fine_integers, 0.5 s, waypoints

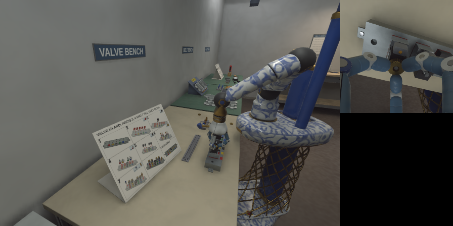R 437 185 94, 0 0 -100, -68 -73 0, 19, tips 0 -18 132, 15 8 131, -15 8 132. Base. Camera 758 841 565, -12 -92 -38, -99 12 1
43704,18519,9410,-29219,11488,-17,1908,0,-1800,13208,1512,839,13147,-1524,824,13166,0,0,0

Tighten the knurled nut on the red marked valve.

43665,18475,9249,-19822,24428,-67,462,0,-1594,13110,964,701,12810,-1269,565,13009,6,-52,3
